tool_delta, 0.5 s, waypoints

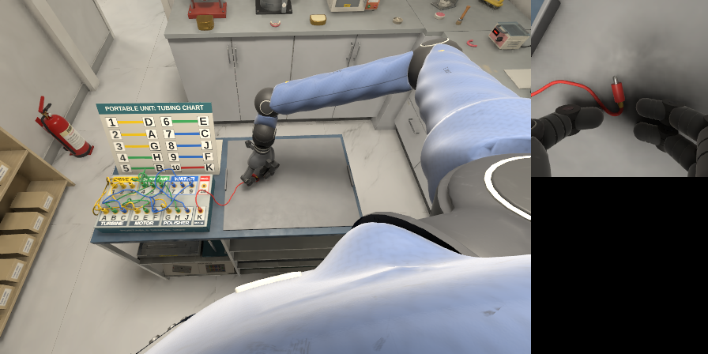R -30 883 534, -10 99 -9, 77 13 62, 35, tips 0 -29 159, 15 28 160, -15 28 160. Base. Head -25 58. Camera 906, 0 85 52, 100 0 0

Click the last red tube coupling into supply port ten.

R490496473494500500500i500501500m500500500 B500500500 E501500
